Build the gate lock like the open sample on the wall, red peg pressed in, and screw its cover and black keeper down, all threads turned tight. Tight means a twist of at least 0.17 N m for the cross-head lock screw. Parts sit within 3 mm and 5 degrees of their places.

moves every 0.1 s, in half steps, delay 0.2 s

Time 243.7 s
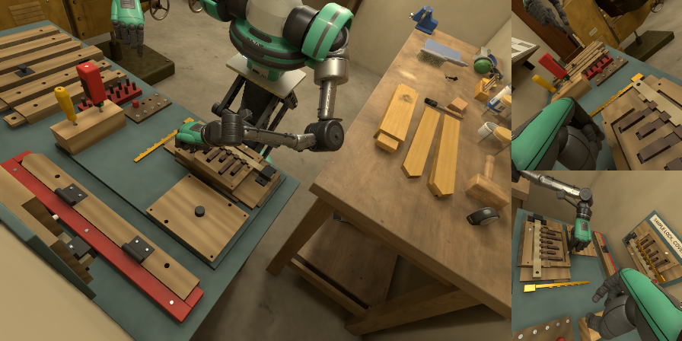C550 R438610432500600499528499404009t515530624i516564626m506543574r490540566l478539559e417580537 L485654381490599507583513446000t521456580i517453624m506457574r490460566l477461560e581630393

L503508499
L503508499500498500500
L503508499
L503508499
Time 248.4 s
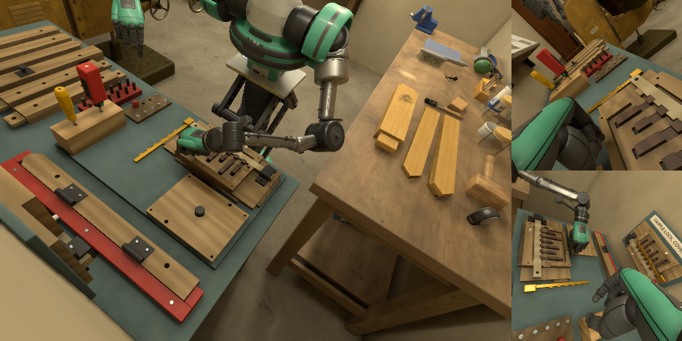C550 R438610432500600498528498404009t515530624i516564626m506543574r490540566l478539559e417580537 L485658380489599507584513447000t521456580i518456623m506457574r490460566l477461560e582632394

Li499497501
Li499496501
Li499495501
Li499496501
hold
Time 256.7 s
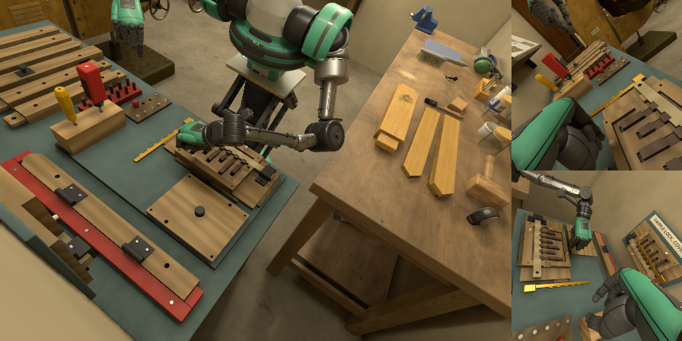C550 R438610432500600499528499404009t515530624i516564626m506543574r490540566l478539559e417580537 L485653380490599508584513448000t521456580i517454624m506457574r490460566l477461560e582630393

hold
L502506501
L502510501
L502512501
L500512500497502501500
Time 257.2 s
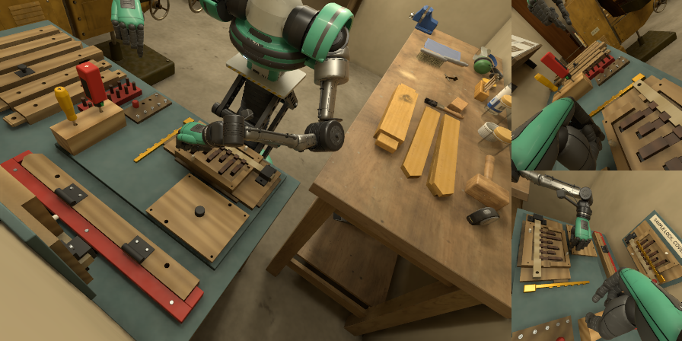C550 R438610432500600499528499404009t515530624i516564626m506543574r490540566l478539559e417580537 L486654380490599508584513448000t521456580i517454624m506457574r490460566l477461560e582630393

L500512500
L502510501
L502510501
L500512500
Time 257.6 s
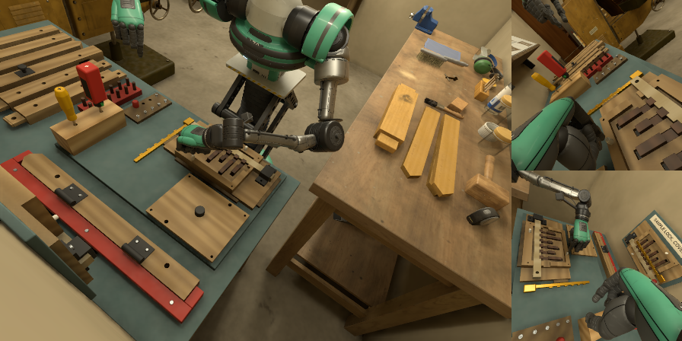C550 R438610432500600499528499404009t515530624i516564626m506543574r490540566l478539559e417580537 L486657380489599507584513447000t521456580i517454624m506457574r490460566l477461560e582631394

L500512500
L500512500
L500510500
L498512499
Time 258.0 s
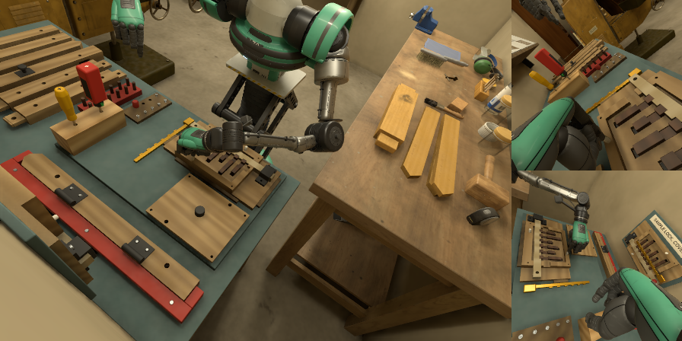C550 R438610432500600499528499404009t515530624i516564626m506543574r490540566l478539559e417580537 L486659380489599507584513447000t521456580i517454624m506457574r490460566l477461560e582632395

L498516499
L501516498
hold
hold
hold
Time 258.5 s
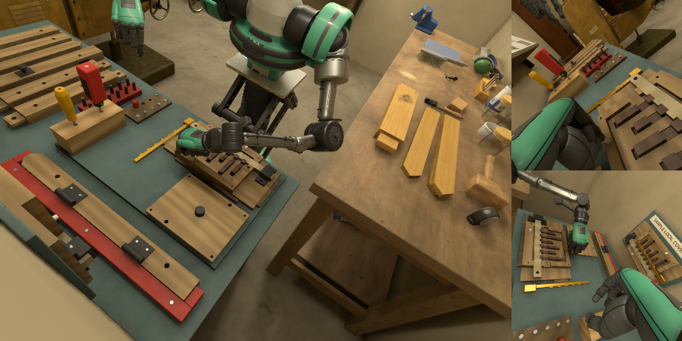C550 R438610433500600498528498404009t515530624i516564626m506543574r490540566l478539559e417580537 L485659381488599507584513447000t521456580i518455623m506457574r490460566l477461560e582632395

L501518498
L500520500i499496501
hold
Li499495502
hold
Li499494502
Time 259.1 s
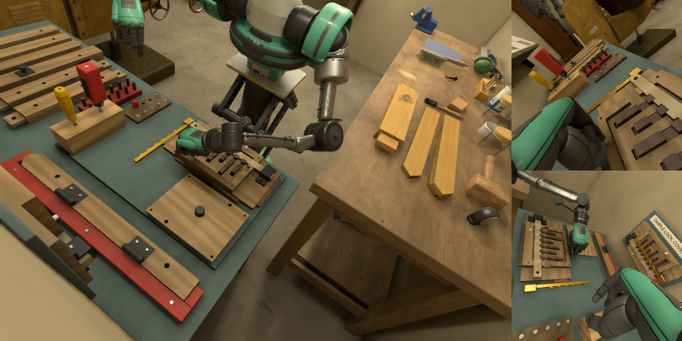C550 R438610433500600498528498404009t515530624i516564626m506543574r490540566l478539559e417580537 L485659381488599507584513447000t521456580i518456623m506457574r490460566l477461560e582632395

Li499493502
Li499492502
hold
L500520500
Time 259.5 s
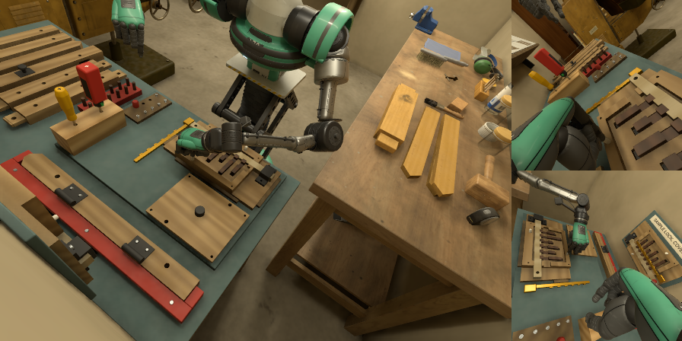C550 R438610433500600498528498404009t515530624i516564626m506543574r490540566l478539559e417580537 L485659381488599507584513447000t521456580i518455623m506457574r490460566l477461560e582632395

L500522500i499492502
hold
hold
L503516499i498491503
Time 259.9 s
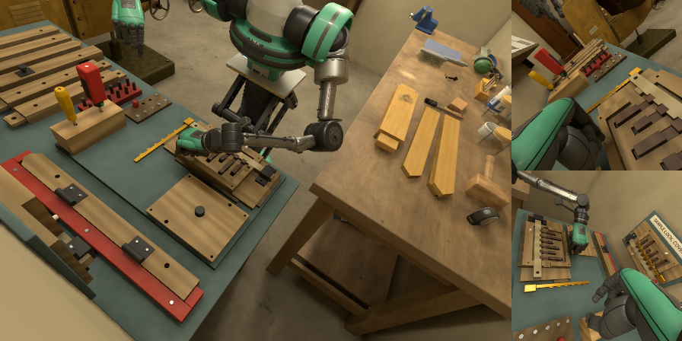C550 R438610433500600498528498404009t515530624i516564626m506543574r490540566l478539559e417580537 L485660381488599507584513447000t521456580i518455623m506457574r490460566l477461560e582632395

L502510501
L500504500i498490503
L500496500i498490503
L500490500
L499486502i499494501
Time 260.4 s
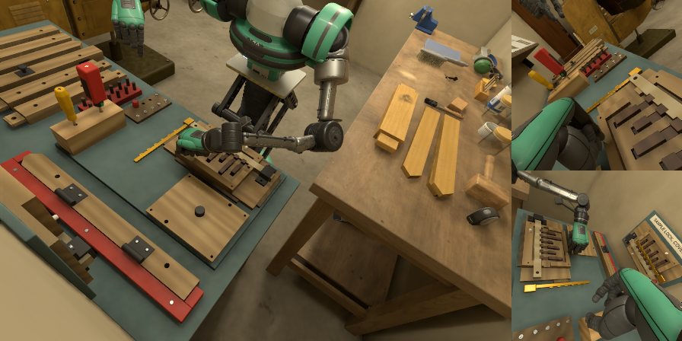C550 R438610432500600499528499404009t515530624i516564626m506543574r490540566l478539559e417580537 L485659380489599507584513447000t521456580i517452625m506457574r490460566l477461560e582632395

L500482500i501504499
L502484501i501506498
L500490500i501504499
L500496500
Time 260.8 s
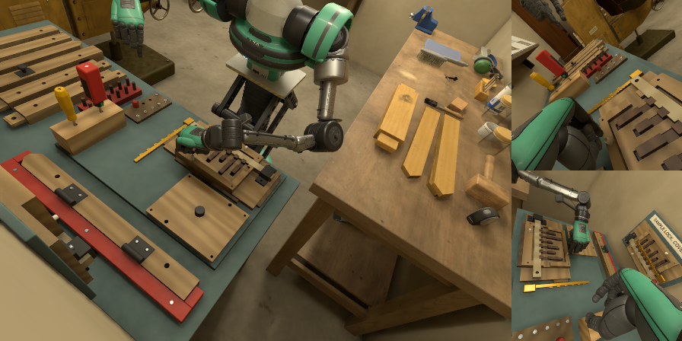C550 R438610432500600499528499404009t515530624i516564626m506543574r490540566l478539559e417580537 L485656381489599507584513447000t521456580i517449626m506457574r490460566l477461560e582631394

Li500499500
hold
L500496500
L502476501500498500500
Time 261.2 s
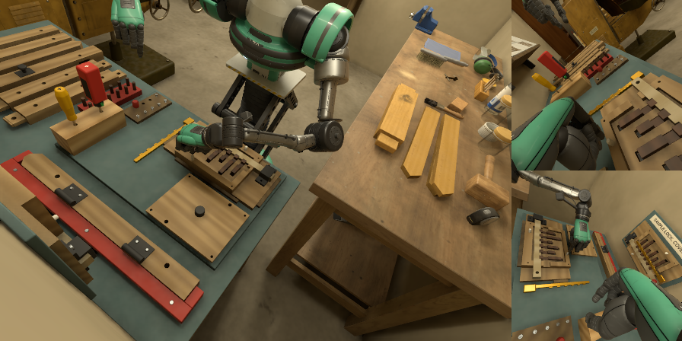C550 R438610432500600499528499404009t515530624i516564626m506543574r490540566l478539559e417580537 L485655381489599507584513447000t521456580i518452624m506457574r490460566l477461560e582631394

L504450502500494500500
L506422500498490499500
L508402501499490497500
L507392503501490498500
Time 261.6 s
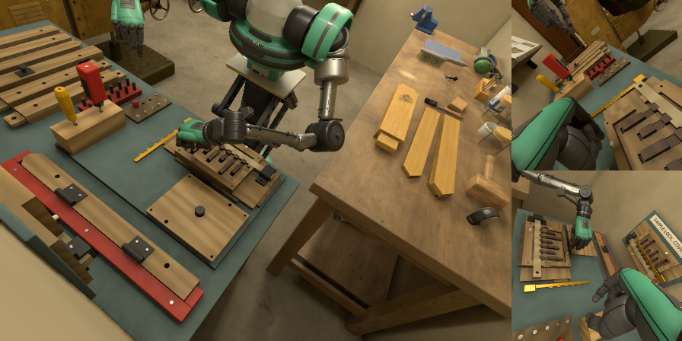C550 R438610432500600499528499404009t515530624i516564626m506543574r490540566l478539559e417580537 L486648381489599506585513449000t521456580i517452624m506457574r490460566l477461560e582628392

L507392503500488500500
L508394501498486499500
L512396503499484497500
L516404504499476497500
